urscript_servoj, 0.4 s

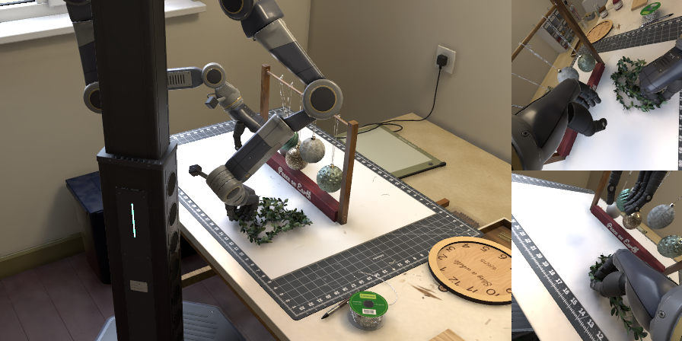R joints -65 -44 -41 78 110 81 -19, 22 -201 90, 15 17 -97, 94 -33 9, 0, tips 14 41 125, 17 50 125, 4 47 124, -13 48 122, -28 49 109. L joints -67 10 -4 84 19 -61 -24, 155 -216 211, -7 0 -100, 5 100 0, 34, tips 15 -22 124, 21 -71 126, 4 -72 125, -12 -72 122, -27 -74 109. Torso joints 751. Camera -1387 -538 1088, 84 17 -51, 21 -98 3
servoj([-1.1416, -0.7631, -0.7135, 1.3613, 1.9220, 1.4204, -0.3241]) # right
rq_move(255) # right
set_thumb([0.014, 0.041, 0.125]) # right
set_index([0.017, 0.050, 0.125]) # right
set_middle([0.004, 0.047, 0.124]) # right
set_ring([-0.013, 0.048, 0.122]) # right
set_little([-0.028, 0.049, 0.109]) # right
servoj([-1.1776, 0.1770, -0.0680, 1.4718, 0.3270, -1.0684, -0.4212]) # left
rq_move(164) # left
set_thumb([0.015, -0.022, 0.124]) # left
set_index([0.021, -0.071, 0.126]) # left
set_middle([0.004, -0.072, 0.125]) # left
set_ring([-0.012, -0.072, 0.122]) # left
set_little([-0.027, -0.074, 0.109]) # left
set_torso([0.751])

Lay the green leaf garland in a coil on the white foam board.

rq_move(172) # right
set_thumb([0.015, 0.023, 0.124]) # right
set_index([0.021, 0.070, 0.125]) # right
set_middle([0.004, 0.070, 0.125]) # right
set_ring([-0.012, 0.069, 0.122]) # right
set_little([-0.028, 0.071, 0.109]) # right
rq_move(165) # left
set_thumb([0.014, -0.022, 0.124]) # left
set_little([-0.028, -0.074, 0.109]) # left
